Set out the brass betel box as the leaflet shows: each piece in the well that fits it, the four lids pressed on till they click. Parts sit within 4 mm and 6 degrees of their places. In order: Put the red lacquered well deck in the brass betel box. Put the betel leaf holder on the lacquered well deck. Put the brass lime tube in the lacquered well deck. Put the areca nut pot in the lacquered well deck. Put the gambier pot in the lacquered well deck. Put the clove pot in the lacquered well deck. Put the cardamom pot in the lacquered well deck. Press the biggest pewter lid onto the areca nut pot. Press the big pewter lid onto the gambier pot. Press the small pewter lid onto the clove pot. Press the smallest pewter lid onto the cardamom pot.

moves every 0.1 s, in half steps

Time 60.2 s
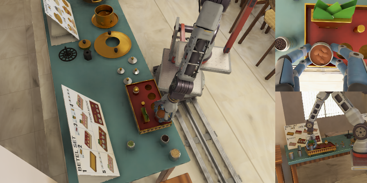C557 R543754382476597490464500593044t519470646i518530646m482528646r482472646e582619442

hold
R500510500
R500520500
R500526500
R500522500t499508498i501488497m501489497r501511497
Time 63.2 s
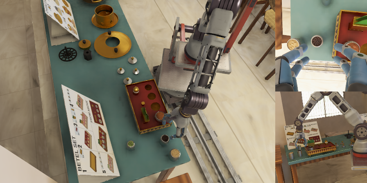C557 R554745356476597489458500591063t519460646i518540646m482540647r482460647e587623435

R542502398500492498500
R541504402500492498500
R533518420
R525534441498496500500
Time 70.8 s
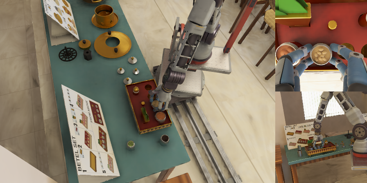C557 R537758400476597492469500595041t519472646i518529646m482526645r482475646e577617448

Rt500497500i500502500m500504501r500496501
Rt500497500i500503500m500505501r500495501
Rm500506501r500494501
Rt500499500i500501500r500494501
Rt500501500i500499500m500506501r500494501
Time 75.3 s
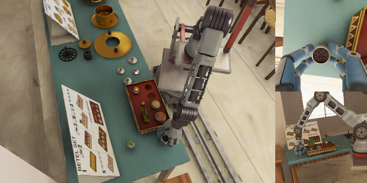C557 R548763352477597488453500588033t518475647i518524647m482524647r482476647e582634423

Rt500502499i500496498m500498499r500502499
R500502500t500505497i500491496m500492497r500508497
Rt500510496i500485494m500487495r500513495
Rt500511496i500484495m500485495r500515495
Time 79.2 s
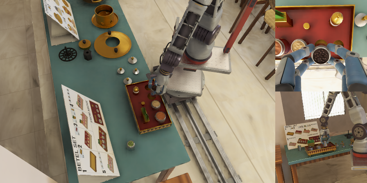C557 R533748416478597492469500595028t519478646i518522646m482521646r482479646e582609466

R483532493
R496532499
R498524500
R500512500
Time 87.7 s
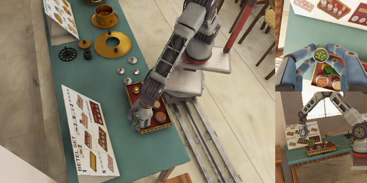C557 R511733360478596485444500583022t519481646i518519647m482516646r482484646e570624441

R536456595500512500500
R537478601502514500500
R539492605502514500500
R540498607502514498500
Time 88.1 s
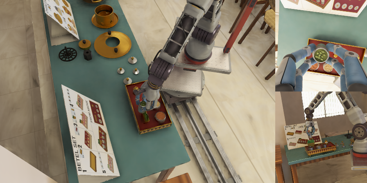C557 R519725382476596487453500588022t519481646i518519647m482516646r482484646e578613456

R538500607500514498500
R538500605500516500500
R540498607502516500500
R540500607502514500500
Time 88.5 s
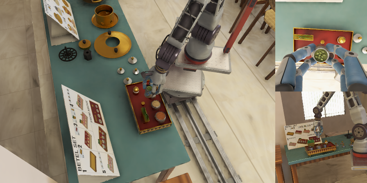C557 R527725405476596489463501593022t519481646i518519647m482516646r482484646e587607471

R540506607502514500500
R539514603502514500500
R534536596502514500500
R529558580500512500500
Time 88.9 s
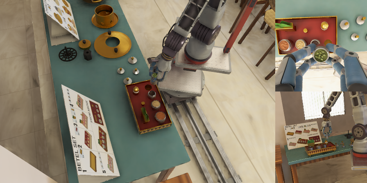C557 R534729426475596492472500596022t519481646i518519647m482516646r482484646e595604484

R519574554
R511576529502504500500
R504560510
R503538504
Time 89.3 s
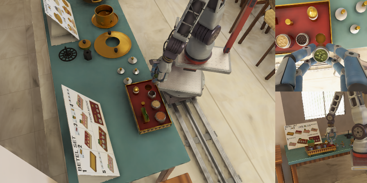C557 R537742434474596494476500597022t519481646i518519647m482516646r482484646e589605478

R500518500t499511496i501484494m501489495r501512495
R500506500
hold
Ri501484494m501489495r501512495
R498500498t499510497i501484495m501489496r501512496
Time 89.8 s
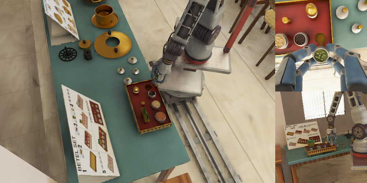C557 R537745434474596494476500597022t519481646i518519647m482516646r482484646e588606476

R489500496i501484495m501489496r501512496
R477502494500500498500i501484495m501489496r501512496
R460508490i501484494m501489495r501512495
R451514486500500498500i501484494m501489496r501512496
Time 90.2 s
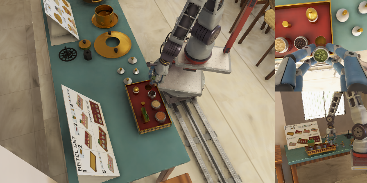C557 R532746433475597494476500597022t519481646i518519647m482516646r482484646e584607474

R464526490i501484494m501489496r501512496
R483532495t499511496i501484494m501489496r501512496
R494530499500500500500i501484494m501489496r501512495
R498522498i501484494m501489496r501512495
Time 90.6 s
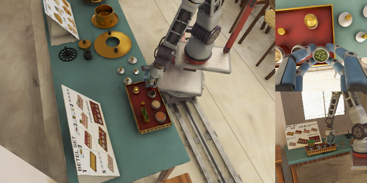C557 R527752431476597494476500597022t519481646i518519647m482516646r482484646e577610468

R500512500i501484494m501489496r501512495
Ri501484494m501489495r501512495
Ri501484494m501489495r501512495
Ri501484494m501489495r501512495
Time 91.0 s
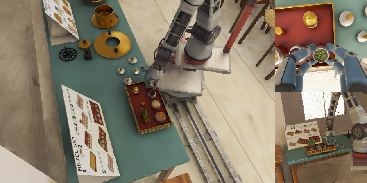C557 R527754431476597494476500597022t519481646i518519647m482516646r482484646e576610467

R500502500i501484494m501489496r501512495
R500512500i501484494m501489496r501512495
R500522500i501484494m501489496r501512495
R500524500i501484494m501489496r501512495
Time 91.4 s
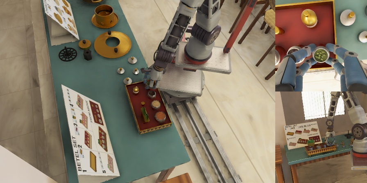C557 R527757431476597494476500597022t519481646i518519647m482516646r482484646e574611466

R500522500t500508497i501488496m501491497r501509497
R500514500t500503499i500496499m500497499r500503499
Rt500499500i500501500m500501500r500499500
hold
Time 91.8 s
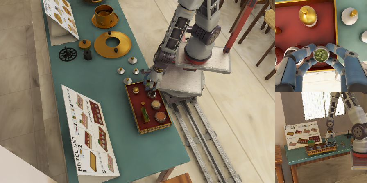C557 R527759431476597494476500597025t519479647i518521647m482516645r482484646e572613464

Rt500499500m500501500r500498501
Rt500499500i500500499m500502501
Rt500497500i500502500m500504501r500495501
Rt500496500i500503500m500506501r500493501
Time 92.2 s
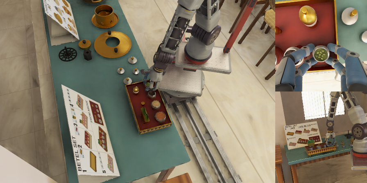C557 R527759431476597494476500597030t519477647i518523647m482516645r482484645e572613464

Ri500503500m500507501r500492501
Rt500499500m500508501r500491502
Rt500501500i500501500m500508502r500491502
Rm500508502r500491502
Ri500499500
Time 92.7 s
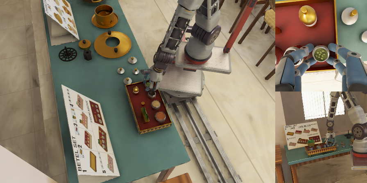C557 R527759431476597494476500597033t519476647i518525647m482520645r482480645e572613464

Rr500491503
hold
R500500500m500506502
R500490500
R498476502
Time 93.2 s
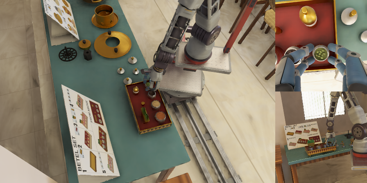C557 R527757431476597494476500597032t519476647i518524647m482526647r482474648e573612464

R497450507500498500500m500501501r500496501
R493434519500496500500t500499500i500502500m500499500r500500499
R482442552500490500500t500497500i500503500m500500499
R470466586500484502500
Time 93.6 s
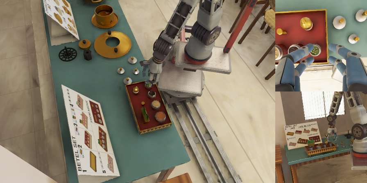C557 R525746438476597492471500596036t519474647i518526647m482526647r482473647e580607474

R464484603500480502500m500501500
R464494603500480502500
R464500599500480502500
R463500597500480502500
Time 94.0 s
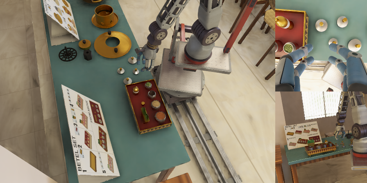C557 R517745458477596488458501591038t519473647i518527647m482527647r482473647e581606484

R464500599502480502500
R464500603502480502500
R463504607502478502500
R461512610500478502500
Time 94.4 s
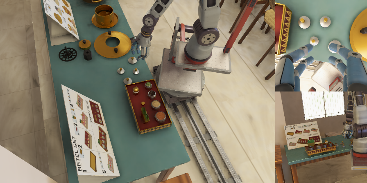C557 R509745479478596485446501584038t519473647i518527647m482527647r482473647e577606492

R467528597500480502500
R475550569502486502500
R486560539502490500500
R494550515
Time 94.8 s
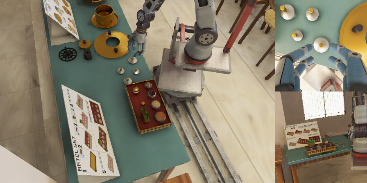C557 R505755492479596482438501579038t519473647i518527647m482527647r482473647e564611498

R499530504
R500514500
R500504500
hold
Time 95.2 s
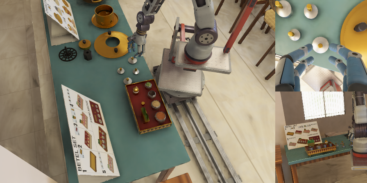C557 R505758492479596482438501578038t519473647i518527647m482527647r482473647e560612499

hold
R502508500t500503500i500496500m500496500r500504500
R504520499500500502500t500505500i500495500m500495500r500506500
R504536497i500495500m500495500
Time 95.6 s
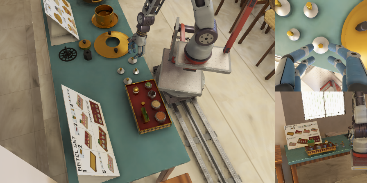C557 R505760492478596483438500578031t519476647i518524647m482523647r482477647e558613499

R504544499t500504499i500494498m500494498r500506498
R502540500t500510497i500485495m500485495r500515495
R502528502t500501500i500499500m500499500r500501500
R500514500m500503502r500497502
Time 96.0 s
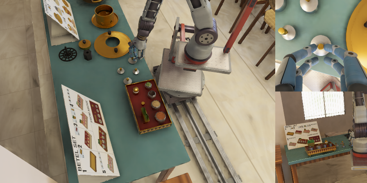C557 R506767492478596483438500578015t519483645i518514644m482514644r482486644e551617500

hold
Rm500504501r500496501
Rt500501500i500499500m500498500r500502500
Rt500505500i500495500m500495500r500506500
Rt500508500i500491500
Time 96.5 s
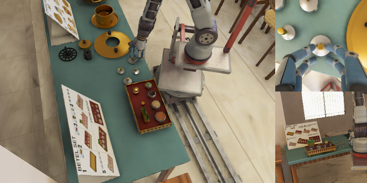C557 R506768492478596483438500578022t519481646i518519646m482519647r482482647e550618500

Rt500504500i500496500m500495500r500506500
Rt500505500i500495500m500495500r500506500
Rt500505498i500493497m500492497r500508497
Rt500516493i500476489m500477489r500523488
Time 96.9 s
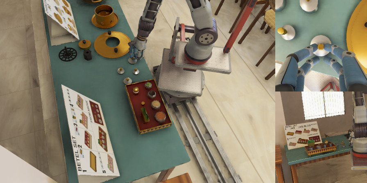C557 R506767492478596483438500578012t519486647i518514647m482512646r482489647e550618500

Rt499525486i500464478m500467479r500533478
Rm500473483r500527482
Rt500524487i500467480r500525484
Rt500523488i500468481m500476485r500524485
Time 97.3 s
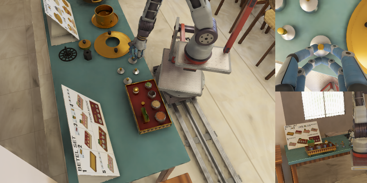C557 R506768492478596483438500578008t518488646i518512646m482505643r482496643e550618500

Rt500522489m500476486r500524486
Rt500522489i500468482
R500498500
R500488500i500469482m500477486r500523486
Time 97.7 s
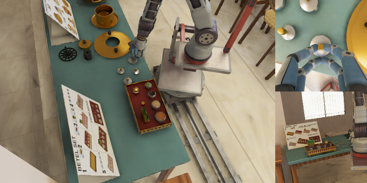C557 R506767492478596483438500578008t518488646i518512646m482506643r482496643e550618500

R501474496t500521490i500469483m500478487r500522487
R511456478i500470483
R521444456m500478488
R530432434500498500500t500520490i499471484m500479488r500521488
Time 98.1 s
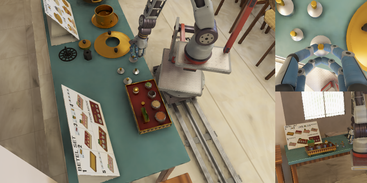C557 R508759487478596483438500578008t518488646i518512646m482506643r482496643e560613497

R536430421
R540436412500498500500t500519491i499472485m500480489r500519489
R543448406500498498500i499473486m500481489
R546462399500498498500i499473486m500481490
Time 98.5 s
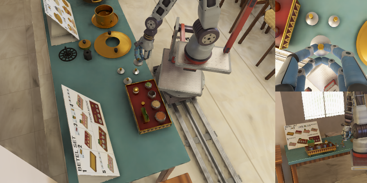C557 R516747470478596483437499577008t518488646i518512646m482506643r482496643e579606490

R546476395t500518491i499473486r500519490
R547488393498498500500
R549496391
R551498390498496498500i499474487m500482490r500518490
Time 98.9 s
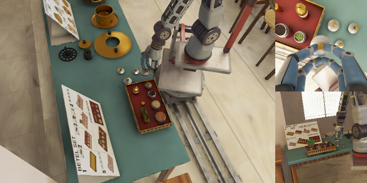C557 R526743449478596483435499576008t518488646i518512646m482506643r482496643e586605485

R551500390
R549500391498498498500
R549500391498498498500t500517492i499474487r500517490
R551500390498498498500i499475487
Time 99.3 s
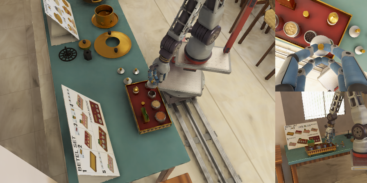C557 R536743427479596482434499575009t518488646i518512646m482506643r482496643e587606477

R551502390498498498500i499475487m500483491
R551502390i499475487
R549502393498498498500i499475487
R545502401500496498500i499475487r500517491
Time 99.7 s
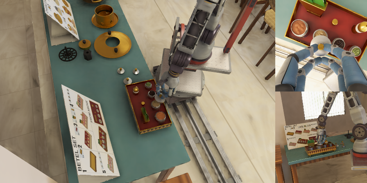C557 R546743405479596482433499574009t518488646i518512646m482506644r482496643e588608466

R537502417i499475487
R527500441i498475487
R518500463i498475487
R509500482i498475487
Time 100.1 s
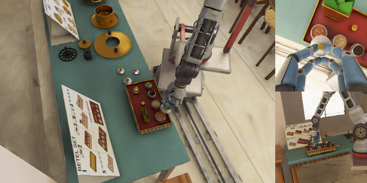C557 R552743392480596482432499573009t518488646i518512646m482506644r482496643e589610459

R503500493498500500500i498475487
Ri498475488
Ri498475488
R498500500i498475487
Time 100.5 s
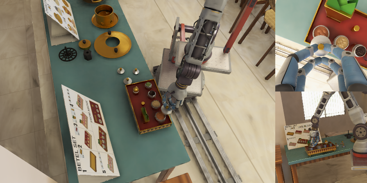C557 R553743391480596481432500573009t518488646i518512646m482506644r482496644e589610458

R491500493i498475487
R484502486i498475487
R471506474i498475487
R465510469i498475487
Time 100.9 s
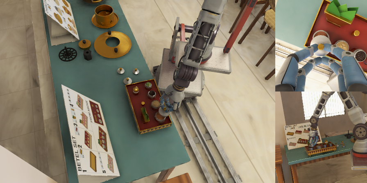C557 R550744388480596481432500573009t518488646i518512646m482506644r482496644e587611456

R471520474i498475487
R486526486i498475487
R495526495i498475487r500516491
R498520500i498475487
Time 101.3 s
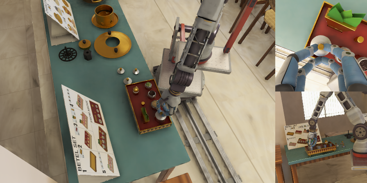C557 R546749385480596481432500573009t518488646i518512646m482506644r482495643e584615450

R500512502i498475487
Ri498475487
Ri497475488r500517491
Ri497475488
Ri497475488
R500506500t501517492i497475487
